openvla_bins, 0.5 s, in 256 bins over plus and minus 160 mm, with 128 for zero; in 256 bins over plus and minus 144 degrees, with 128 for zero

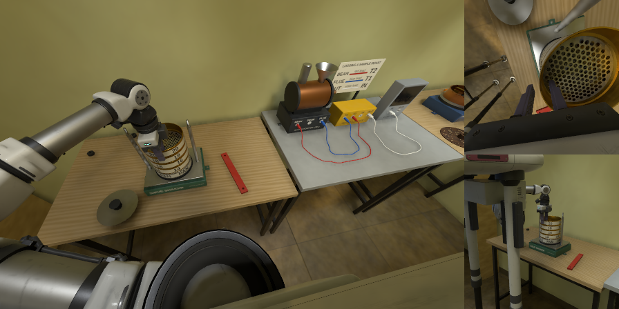R -244 -4 579, 0 63 77, -20 -76 62, 30. Base. Camera 674, 0 -64 -77

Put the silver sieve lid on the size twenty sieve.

106 111 88 128 130 131 152 128 128 128
